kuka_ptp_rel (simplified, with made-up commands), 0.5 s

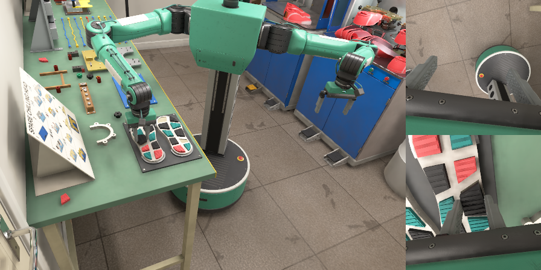R joints 89 37 -102 91 89 -78 16, 630 -191 906, 0 0 -100, 63 -78 0, 34. L joints 104 103 -92 125 -86 102 -141, 346 527 1053, 0 0 -100, 29 -96 0, 110. Torso joints 646. Base. Camera 1475 225 1700, -76 -15 -63, -27 96 9

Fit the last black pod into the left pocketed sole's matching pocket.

R: PTP_REL {A1 -0.94, A2 -0.16, A3 -0.18, A4 -0.52, A5 -0.66, A6 0.74, A7 -0.19}
R: GRIP(22.8)
